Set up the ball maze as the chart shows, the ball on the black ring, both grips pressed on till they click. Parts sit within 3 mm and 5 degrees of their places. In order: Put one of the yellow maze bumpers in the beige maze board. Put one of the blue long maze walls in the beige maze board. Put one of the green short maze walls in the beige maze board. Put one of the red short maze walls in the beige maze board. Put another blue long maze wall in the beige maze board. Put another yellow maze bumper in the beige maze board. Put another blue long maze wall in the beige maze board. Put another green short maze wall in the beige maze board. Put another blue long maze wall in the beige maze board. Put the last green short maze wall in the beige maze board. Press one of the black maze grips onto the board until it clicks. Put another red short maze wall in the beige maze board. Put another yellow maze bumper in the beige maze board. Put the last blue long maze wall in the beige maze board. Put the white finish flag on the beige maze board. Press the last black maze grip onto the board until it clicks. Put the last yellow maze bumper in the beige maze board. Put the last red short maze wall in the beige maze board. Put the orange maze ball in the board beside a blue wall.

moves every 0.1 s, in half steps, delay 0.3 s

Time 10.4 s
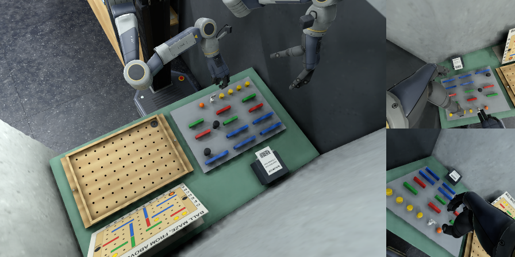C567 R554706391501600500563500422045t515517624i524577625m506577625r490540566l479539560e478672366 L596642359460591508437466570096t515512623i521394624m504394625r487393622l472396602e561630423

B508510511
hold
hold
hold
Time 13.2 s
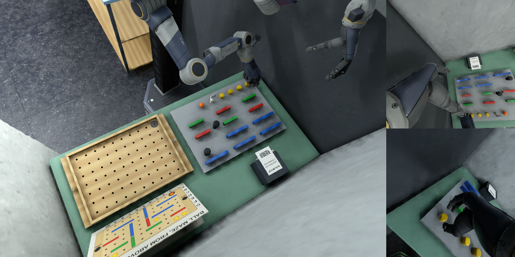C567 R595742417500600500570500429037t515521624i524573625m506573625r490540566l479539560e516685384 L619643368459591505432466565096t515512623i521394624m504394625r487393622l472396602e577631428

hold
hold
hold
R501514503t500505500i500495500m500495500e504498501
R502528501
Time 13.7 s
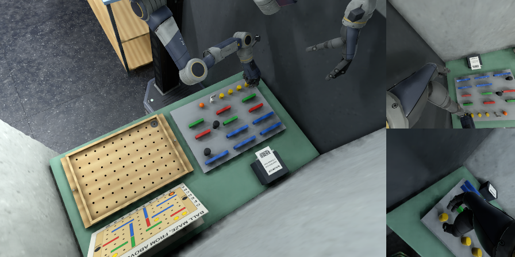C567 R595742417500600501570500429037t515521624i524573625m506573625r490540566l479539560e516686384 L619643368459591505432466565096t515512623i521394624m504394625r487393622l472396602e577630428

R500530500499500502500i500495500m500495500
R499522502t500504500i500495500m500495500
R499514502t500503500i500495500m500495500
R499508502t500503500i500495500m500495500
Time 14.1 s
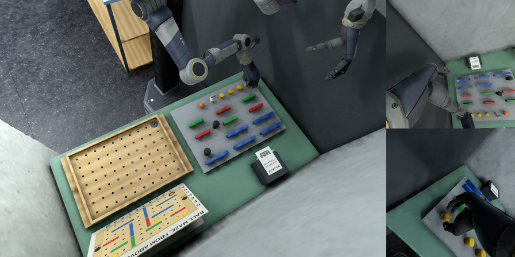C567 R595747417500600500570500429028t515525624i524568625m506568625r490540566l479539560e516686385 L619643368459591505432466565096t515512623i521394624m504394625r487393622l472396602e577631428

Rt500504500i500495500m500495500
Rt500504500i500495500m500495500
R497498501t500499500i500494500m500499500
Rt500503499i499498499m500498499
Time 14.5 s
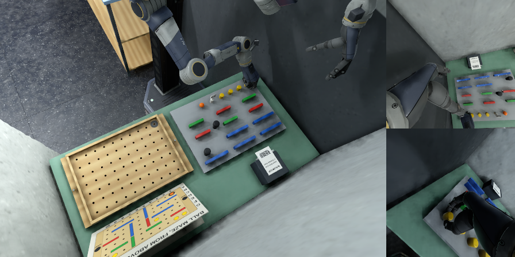C567 R595749417499600500570501429019t515528624i524563626m506563626r490540566l479539560e516687385 L619643368459591505432466565096t515512623i521394624m504394625r487393622l472396602e577630428

Rt501508498i499497498m500496498r500500498l500500498
R496494502t501512497i499497498r500500497l501500497
R499486502t501509498i499497499
R497474501i499496499m500496498r500500497l501501497
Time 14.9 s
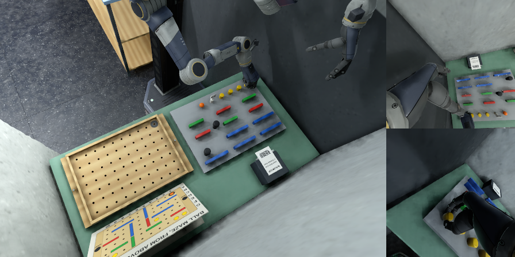C567 R595749417499600500570501429018t515528624i524561625m506561625r490540566l479539559e516687385 L619643368459591505432466565096t515512623i521394624m504394625r487393622l472396602e577631428

R495462497t501508498m500495498r500500497
R488454485500504500500i499495499l500500498e495482482
R477450473500510500500t501509498r500500497l500500498e486480474
R463454454500516500500l500500498e473486465
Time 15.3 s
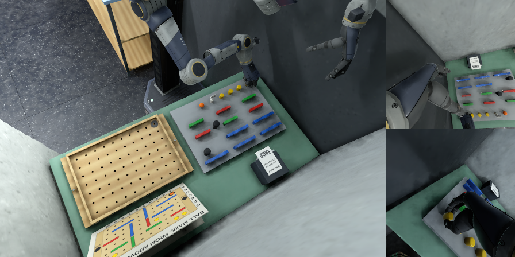C567 R595744417500600500570500429017t515530624i524561625m506561625r490540562l479540556e516686384 L619643368459591505432466565096t515512623i521394624m504394625r487393622l472396602e577631428

R451460437500520500500t501510497r500501497l500501498e459492461
R441468426500524500500t501511497i499494498m500494498l500501498e445498459
R437476421500526500500t501512497r500501498e440500461
R435484417499526502500e435502465
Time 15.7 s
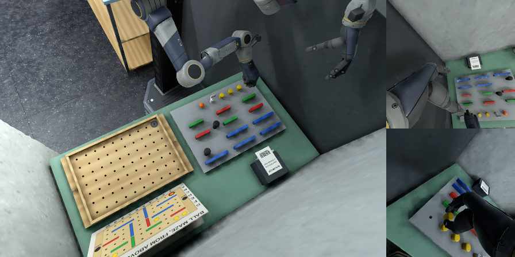C567 R587734407500600500562500422016t515530624i524561626m506561625r490540559l479540553e510683377 L619643368458591505432466565096t515512623i521394624m504394625r487393622l472396602e577631428

R435488417499528502500r499501499l500501499e433502468
R435492417500528500500e432500472
R435494417500528500500e430500476
R435496417499526502500r500501499e430502483
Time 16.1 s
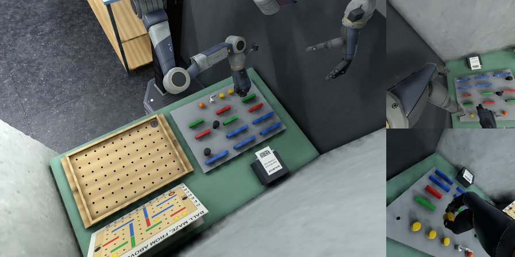C567 R574730389500600500545500411016t515530624i524561625m506561625r490541557l478541552e496683369 L619643368459591505432466565096t515512623i521394624m504394625r487393622l472396602e577630428

R435498417499526502500e432502487
R435500417499528502500e434500491
R433500416500528500500e437498494
R433498416500528500500e438496496
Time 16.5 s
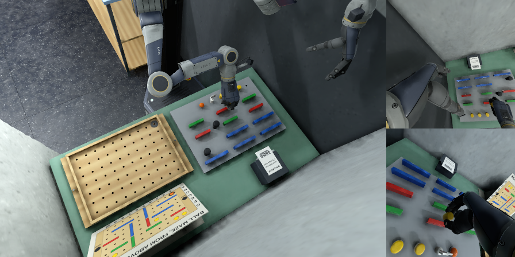C567 R559729370500600500526500403016t515530624i524561625m506561625r490542556l478542551e480684365 L619643368459591505432466565096t515512623i521394624m504394625r487393622l472396602e577631428

R435498417499528502500e446496498
R438498416499528502500e452494500
R438498416500528500500e454494501
R435500417500526500500e457494503
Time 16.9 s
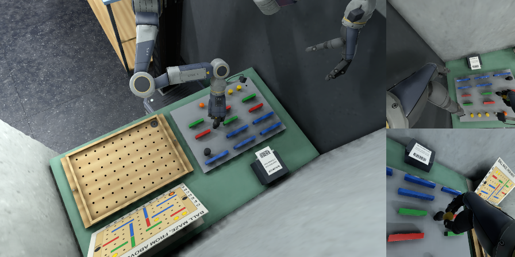C567 R545729351500600501505501400016t515530624i524561625m506561625r490542556l478542551e466683364 L619643368459591505432466565096t515512623i521394624m504394625r487393622l472396602e577631428

R435502417499526502500e465494503
R435502417497528501500e472494503
R435504417498528499500e477494502
R437506418500528500500e483492501
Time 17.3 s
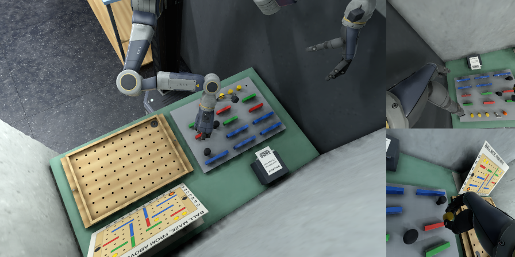C567 R531730332500600501484501401016t515530624i524561625m506561625r490542556l478542551e456682365 L619643368459591505432466565096t515512623i521394624m504394625r487393622l472396602e577630428

R435510420499526502500e491492499
R437516421497526501500e497498501
R443524427498526499500e506500499
R455530444500520500500
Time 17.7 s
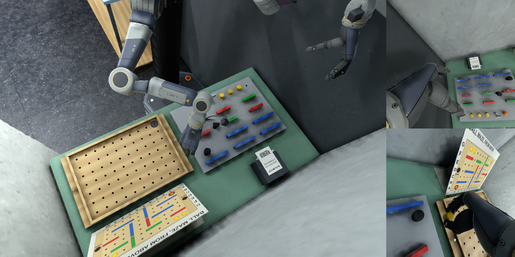C567 R517732313500600501464501407016t515530624i524561625m506561625r490542556l478542551e452680365 L619643368459591505432466565096t515512623i521394624m504394625r487393622l472396602e577630428

R472532463499512502500
R488530482497506501500
R495522497
R498512503
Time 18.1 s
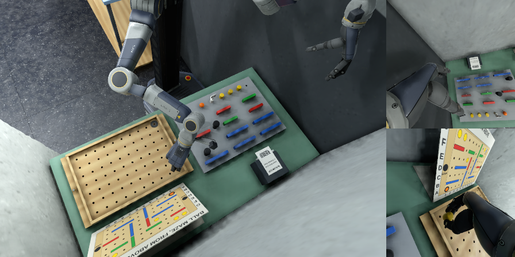C567 R507738300500600501450501413016t515530624i524561625m506561625r490542556l478542551e453681365 L619643368459591505432466565096t515512623i521394624m504394625r487393622l472396602e577631428

Rt500512497r500501500
hold
R501498503
hold
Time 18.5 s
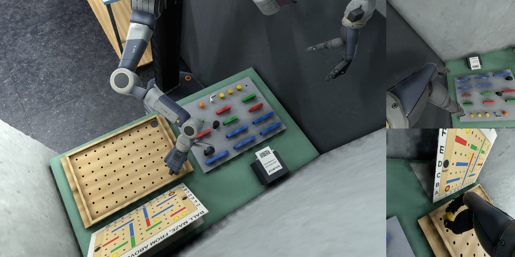C567 R506742299500600500449500414016t515530624i524561625m506561625r490543556l478542551e453683366 L619643368459591505432466565096t515512623i521394624m504394625r487393622l472396602e577631428

hold
R501498503
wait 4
R502498504
hold
hold
hold
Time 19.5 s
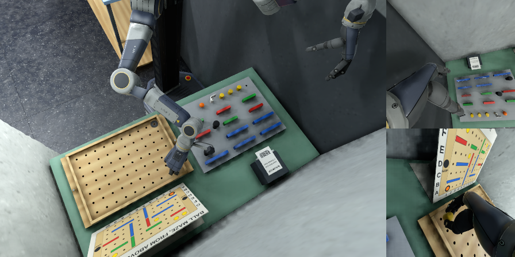C567 R506742299500600500450500414016t514530624i524560625m506561626r490543556l478542551e453683366 L619643368459591505432466565096t515512623i521394624m504394625r487393622l472396602e577631428

R501510503
R503522502501500498500
R503520502
R502512501
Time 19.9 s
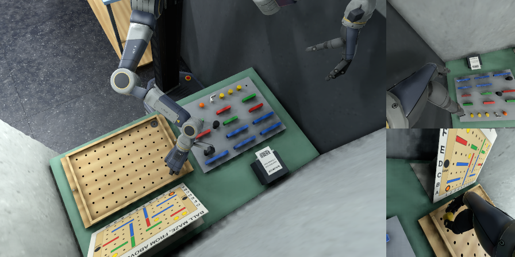C567 R506743299500600500450500414016t514530624i524560625m506561626r490543556l478542551e454683366 L619643368459591505432466565096t515512623i521394624m504394625r487393622l472396602e577631428

R499512502
R499514504
hold
hold
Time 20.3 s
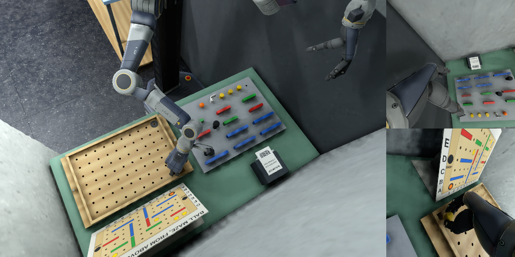C567 R507747299501600501450501414016t514530624i524560625m506561625r490543556l478542551e455685367 L619643368459591505432466565096t515512623i521394624m504394625r487393622l472396602e577631428

R501498503
hold
Rt501509498i500497499m500495498
R501502503t500503499i500499499m500498499
Rt500499500i500501500m500501500
R501500503t500498500i499502500m500502500
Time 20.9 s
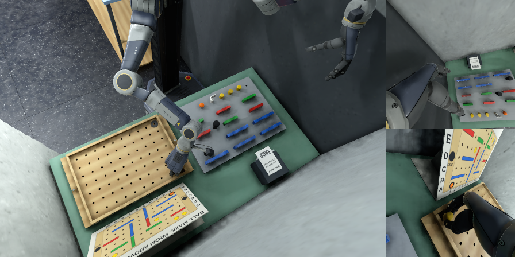C567 R507748299501600501450501414016t514530624i524560625m506561626r490543556l478542551e455685367 L619643368459591505432466565096t515512623i521394624m504394625r487393622l472396602e577631428

R501498503t500496500i500503500m500503500
R501490503t500495500i500505500m500504500
R501480503t501491500i500509500m500507499r500498503l501498502e500488493
R505464503t501490501i500509500m500505500r500499503l501497503e499482490
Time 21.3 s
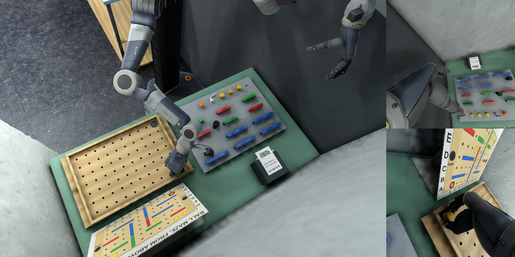C567 R507749299501600501450501414018t514530624i524562625m506563626r490543556l478542551e455686367 L619643368459591505432466565096t515512623i521394624m504394625r487393622l472396602e577631428

R513452509500496500500t502492501i500506500m500503500r500498506l500499504e499480490
R534448517500486500500t501499500i500501500l500499503e505480489
R558452528499478502500t500503500i500498500l500500502e515482488
R579464537499470502500t500504500r500500502l500500502e528488487
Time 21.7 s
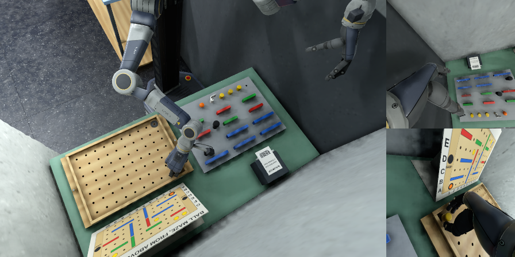C567 R507744299501600501450501413034t514521624i524571625m506570625r490542559l479539553e454682366 L619643368459591505432466565096t515512623i521394624m504394625r487393622l472396602e577630428

R591476543500464500500r500500502e537492488
R597486545500462500500r500500502l501500502e542494491
R597494545500464500500r500500502l501500502e546494492
R596498546500464500500r500500502e549496494
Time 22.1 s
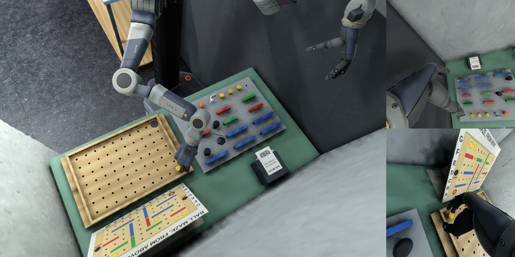C567 R521735305500600500467500406032t515523624i524570625m506570626r490541563l478539556e458680363 L619643368459591505432466565096t515512623i521394624m504394625r487393622l472396602e577631428

R597498545500462500500l500500502e551496495
R597498545499462497500r500499501e553496496
R596500544499464497500e553496499
R596500544500464500500e558494502
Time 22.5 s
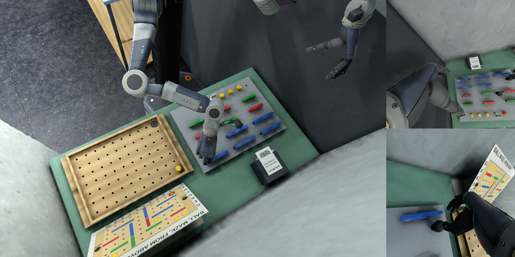C567 R543734315499600501495500400031t515523624i524570625m506570626r490541565l479539558e469678362 L619643368459591505432466565096t515512623i521394624m504394625r487393622l472396602e577631428

R596502544500462500500e562494504
R595506545498462499500e561496509
R590512542498466499500e561498513
R574518536499472497500e553502513
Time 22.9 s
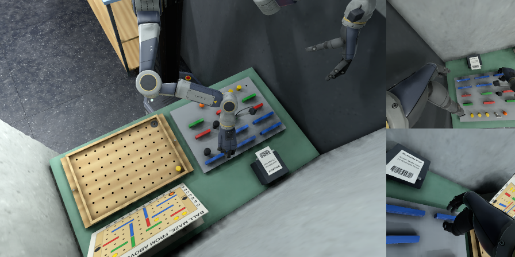C567 R564735324499600501523501403031t515523625i524570625m506570626r490540566l479539560e481677362 L619643368459591505432466565096t515512623i521394624m504394625r487393622l472396602e577631428

R555520526499478497500
R531520515500488500500
R512518508500496500500
R502512504
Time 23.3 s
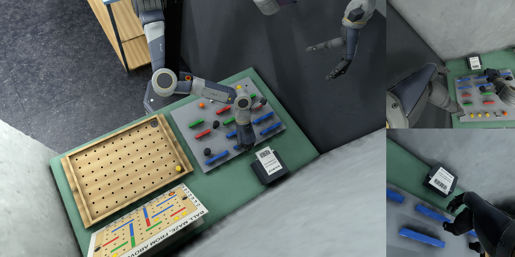C567 R582738332500600500546500411031t515523625i524570625m506570626r490540566l479539560e492677365 L619643368459591505432466565096t515512623i521394624m504394625r487393622l472396602e577631428

hold
R498500503
hold
hold
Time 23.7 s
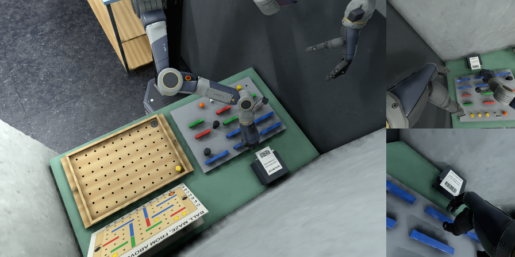C567 R585741333500600500549500413031t515523625i524570625m506570626r490540566l479539560e494678366 L619643368459591505432466565096t515512623i521394624m504394625r487393622l472396602e577631428

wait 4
R497500501
hold
hold
hold
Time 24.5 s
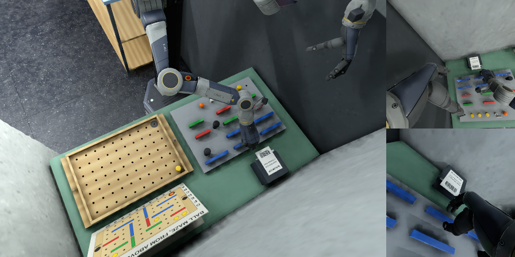C567 R585742333500600500549500413031t515523625i524570625m506570626r490540566l479539560e494679366 L619643368459591505432466565096t515512623i521394624m504394625r487393622l472396602e577631428

R499512502500498500500t500505500i500496500m500494500
R501526503
R501528503t500505500i500496500m500494500
R499522502t500505500i500496500m500494500
R499514502t500504500i500496500m500494500
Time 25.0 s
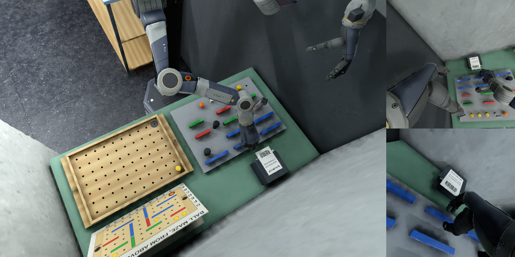C567 R585744333500600500549500413027t515526625i524568625m506567626r490540566l479539560e494680366 L619643368459591505432466565096t515512623i521394624m504394625r487393622l472396602e577631428

Rt500504500i500496500m500494500
R498502503t500505500i500496500m500494500
Rt500503500i500496500m500499499
Rt500500499i500496500
